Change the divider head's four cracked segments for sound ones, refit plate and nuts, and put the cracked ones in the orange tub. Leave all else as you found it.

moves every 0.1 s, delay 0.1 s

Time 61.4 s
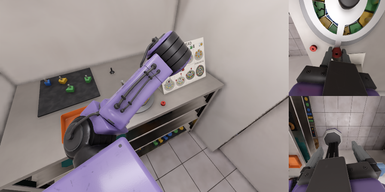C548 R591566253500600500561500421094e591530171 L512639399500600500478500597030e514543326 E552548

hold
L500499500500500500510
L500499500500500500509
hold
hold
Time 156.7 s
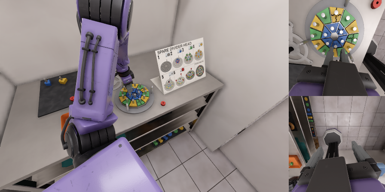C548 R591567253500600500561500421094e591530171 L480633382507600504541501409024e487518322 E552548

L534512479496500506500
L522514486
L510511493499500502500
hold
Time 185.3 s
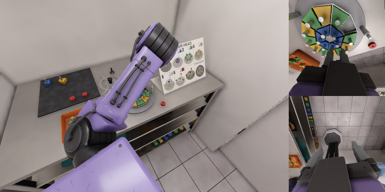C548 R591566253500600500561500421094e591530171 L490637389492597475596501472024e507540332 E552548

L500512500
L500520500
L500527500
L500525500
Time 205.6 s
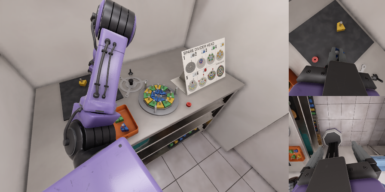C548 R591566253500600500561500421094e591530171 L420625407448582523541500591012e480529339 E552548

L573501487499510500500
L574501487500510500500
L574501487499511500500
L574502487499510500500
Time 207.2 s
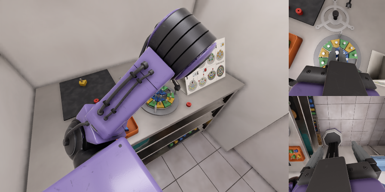C548 R591566253500600500561500421094e591530171 L520626390464582545579501561012e514527306 E552548

L543529492e510517514
L523534496e512519512
L508528499e510516508
L501519500500501500500e507510504
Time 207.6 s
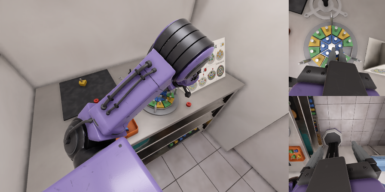C548 R591566253500600500561500421094e591530171 L530636388467582546582501557012e517533310 E552548

L500508499
hold
hold
L500500500
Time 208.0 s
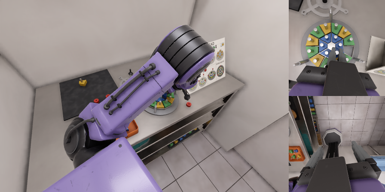C548 R591566253500600500561500421094e591530171 L531638387467582546582501557012e518534310 E552548

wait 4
L499502500500500499500
L499504500
L499506500499499499500
L500506499
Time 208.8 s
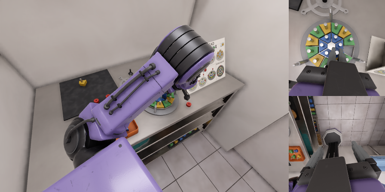C548 R591566253500600500561500421094e591530171 L530639388468582546582500557012e518535311 E552548

L500507499
L500507499
L500506500
L500506500
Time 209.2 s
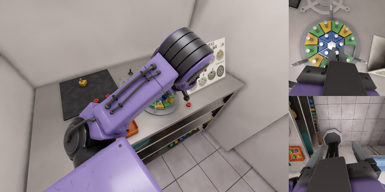C548 R591566253500600500561500421094e591530171 L530642387467583545582501558012e519536312 E552548

L500506500
L500507500
L500506500
L500506500
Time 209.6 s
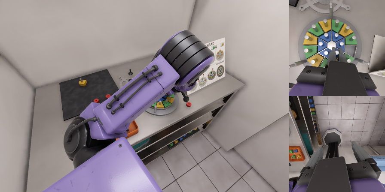C548 R591566253500600500561500421094e591530171 L530644387467583545582501558012e520538312 E552548

L500505500
L500505500
L500505500
L500504500
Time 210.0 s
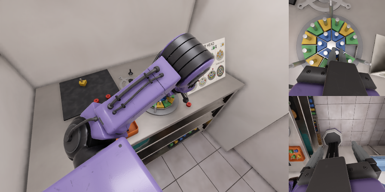C548 R591566253500600500561500421094e591530171 L530646387468583545582501558012e520539312 E552548

L499504500
L499506500
L500501501500500500500
hold
hold
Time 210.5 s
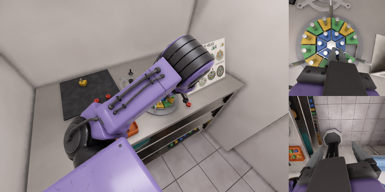C548 R591566253500600500561500421094e591530171 L531646388467583546582500557012e521539312 E552548

L499501500
hold
hold
L499501500500500500512
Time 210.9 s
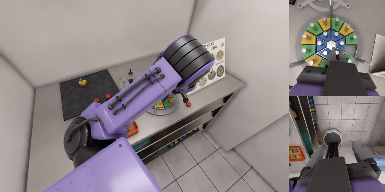C548 R591566253500600500561500421094e591530171 L531646388468583546582500557012e521539312 E552548

hold
hold
hold
L500490500
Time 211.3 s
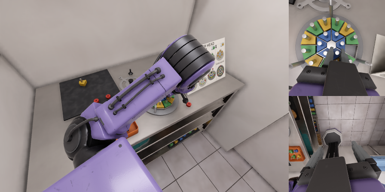C548 R591566253500600500561500421094e591530171 L530646387468583546582500557024e521539312 E552548

L499479500
L493463502499500499500
L483453504
L466457508498501499500
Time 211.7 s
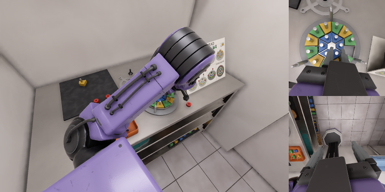C548 R591566253500600500561500421094e591530171 L528636388468583546582500557024e516532310 E552548

L450469511498502499500
L439484515498502499500e464474512
L435494516497502498500e464480516
L434499517497502498500e464484519
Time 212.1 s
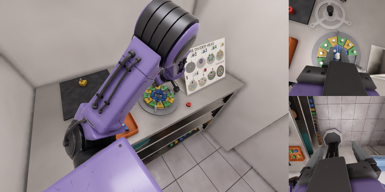C548 R591566253500600500561500421094e591530171 L511628393471585544583500555024e505523313 E552548

L433500516497502499500e464487519
L433500516498502499500
L432500516498502499500
L432501516498502499500
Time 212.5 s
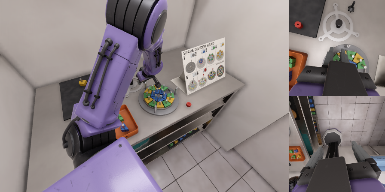C548 R591566253500600500561500421094e591530171 L488628398474587542585500553024e492519320 E552548

L433500517497502498500
L433501516497502498500
L433500516497502499500
L432500516498502499500e442502515
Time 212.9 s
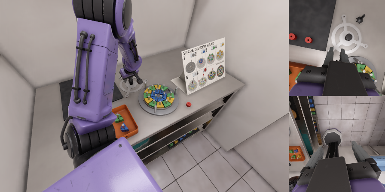C548 R591566253500600500561500421094e591530171 L466628404477589540586500551024e475517326 E552548

L433500516498502499500e442505512
L433500516498502499500e447508510
L433501516498502499500e455511508
L433500517498502499500e459513508
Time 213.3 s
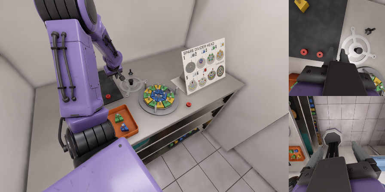C548 R591566253500600500561500421094e592530171 L446628409479590538587500549024e460518329 E552548

L433500516498502499500e462515508
L433500516497502499500e469517510
L432501516497502499500e476519512
L433500517497502499500e480521514
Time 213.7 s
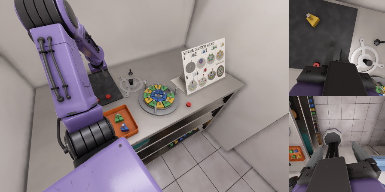C548 R591566253500600500561500421094e591530171 L421629416482592535588500547024e444525333 E552548

L433500517498503499500e480524515
L433500516498503499500e478528516
L433503516498503499500e477534517
L436510515498502499500e478541520
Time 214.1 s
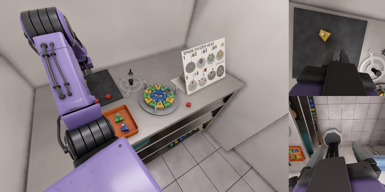C548 R591566253500600500561500421094e591530171 L398629422484593533590500544024e437534339 E552548

L442518514498502500500e481547522
L458524510e487542519
L475525507e493533515
L489518503500500500500e498519508
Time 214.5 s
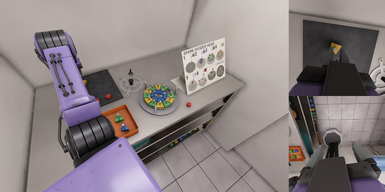C548 R591566253500600500561500421094e592530170 L383635425486594531591500542024e432546344 E552548

hold
hold
hold
hold
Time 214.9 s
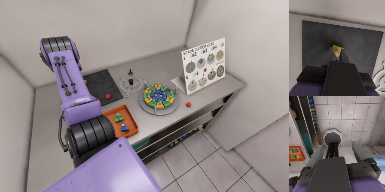C548 R591567253500600500561500421094e591530171 L381638426486594531591500542024e431551346 E552548

hold
L503507499
L505514498e506504505
L505524498e508510507
L503527499e507514508
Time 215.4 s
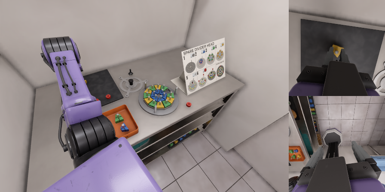C548 R591567253500600500561500421094e591530171 L382642426486594531591500542024e433552347 E552548

L501523499
L500514500
L500505500
hold
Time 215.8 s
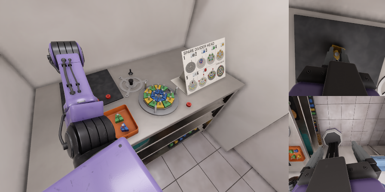C548 R591566253500600500561500421094e592530171 L383648425486594531591500542024e433556349 E552548

hold
L500500499500500500477
L500500500
hold
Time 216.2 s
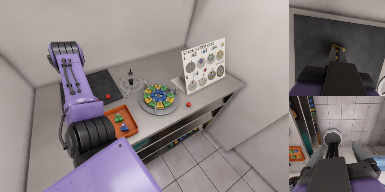C548 R591566253500600500561500421094e591530171 L382648425486594531591500542012e433555349 E552548

hold
L500499500
L500496500
L500492500
L500486499
L500483499
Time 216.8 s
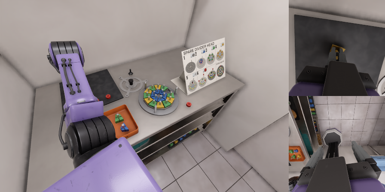C548 R591566253500600500561500421094e591530171 L383647425486594531591500542012e434554348 E552548

L500485500
hold
hold
hold
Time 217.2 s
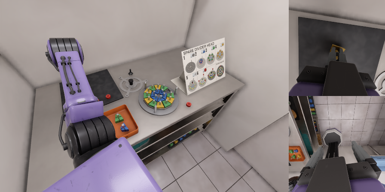C548 R591566253500600500561500421094e591530171 L382643425486594531591500542012e434552348 E552548

hold
hold
L510498502500499500500
L522497506500498500500
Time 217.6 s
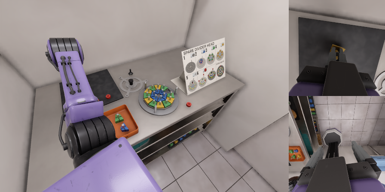C548 R591566253500600500561500421094e591530171 L383643425486594531590500543012e434552348 E552548

L540495511500496500500e530489508
L554494515500495500500
L564492518500494500500
L569492519500494500500
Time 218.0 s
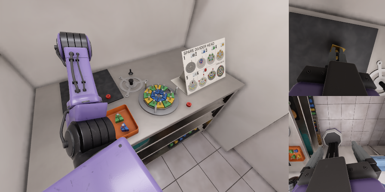C548 R591566253500600500561500421094e591530171 L398641430484594530588500547012e446548351 E552548

L569492520500494500500
L569493520500494500500
L569493520500494499500
L569492519500494499500
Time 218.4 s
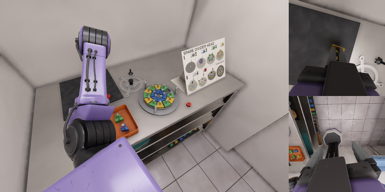C548 R591566253500600500561500421094e591530171 L422638436481594529584500554012e462547353 E552548

L570492517500495500500
L570492514499494500500
L571492510500494500500
L571492506500494500500
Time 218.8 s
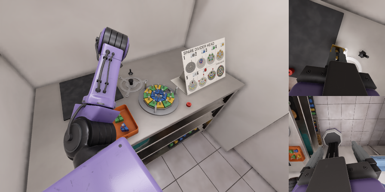C548 R591566253500600500561500421094e591530171 L445636441479594527580500560012e476549353 E552548

L571493500500494500500
L571493495500494500500
L570493488500493499500
L569493483500493499500
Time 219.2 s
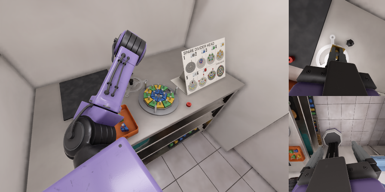C548 R591566253500600500561500421094e591530171 L469633440477594526576500565012e490550349 E552548

L567493477499493500500
L566494472499494500500
L564494467499494500500e540495471
L562494463500494500500
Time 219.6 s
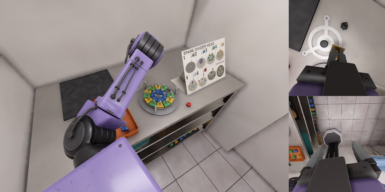C548 R591566253500600500561500421094e591530171 L491631432476594524570500571012e503548341 E552548

L560494461500494500500
L560495459500494500500
L559495459499494500500
L559495459499494500500
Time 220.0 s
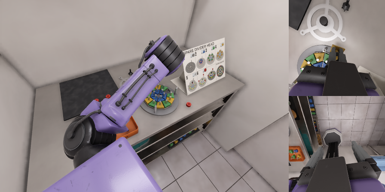C548 R591567253500600500561500421094e591530171 L511630418474594523565500576012e515547329 E552548

L559495459499494500500
L559497460500494500500
L556505462500494500500
L550514466500495499500
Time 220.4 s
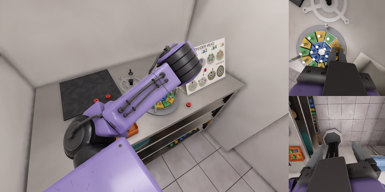C548 R591567253500600500561500421094e591530171 L531629405472594521560500580012e522547319 E552548

L533525477e509512494
L517530489
L505525497
L501515500
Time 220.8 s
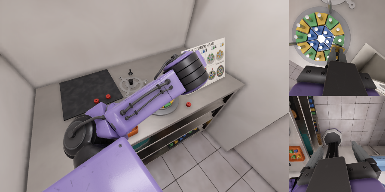C548 R591566253500600500561500421094e591530171 L539638399472594519558500582012e525551318 E552548

L500506500500500500500
hold
hold
hold
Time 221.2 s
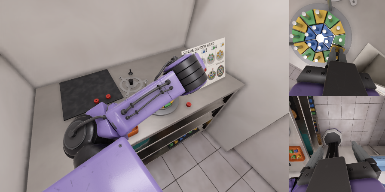C548 R591566253500600500561500421094e591530171 L540639399472594519558500582012e525552318 E552548

hold
hold
L499500500
L498501501
L498503501
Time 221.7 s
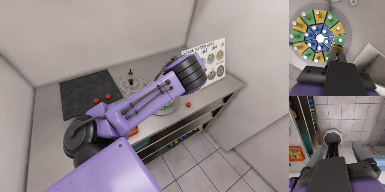C548 R591566253500600500561500421094e591530171 L539639399472594519558500582012e525552318 E552548

L499504501
L500505500
L500506500
L500506499
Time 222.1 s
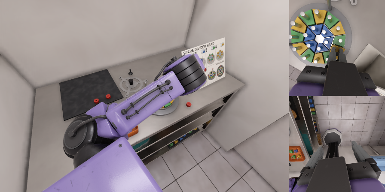C548 R591566253500600500561500421094e591530171 L539641399472594519558500582012e525553319 E552548

L500506499
L500506500
L500507500
L500507500
